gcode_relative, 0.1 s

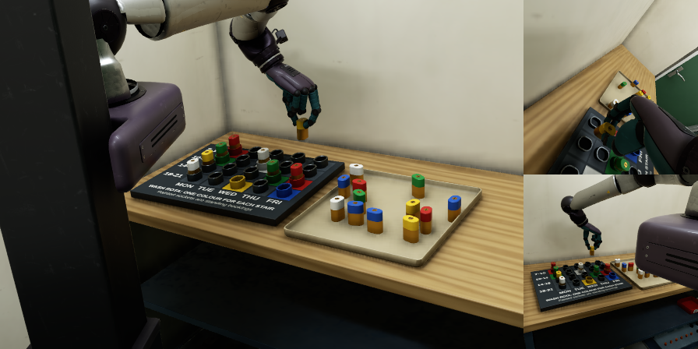R 628 -197 126, 0 0 -100, -33 -94 0, 14, tips 15 32 124, 23 62 125, 7 61 125, -10 43 56, -22 42 51. Camera -842 -457 629, 90 22 -39, 20 -98 -9

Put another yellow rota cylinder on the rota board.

G91 G1 X2.0 Y3.5 Z-5.8 A0.0 B0.0 C0.0 S0.5
M100 (thumb) 0.0 -1.0 1.0
M100 (index) 0.2 1.0 0.4
M100 (middle) -0.5 1.0 1.2
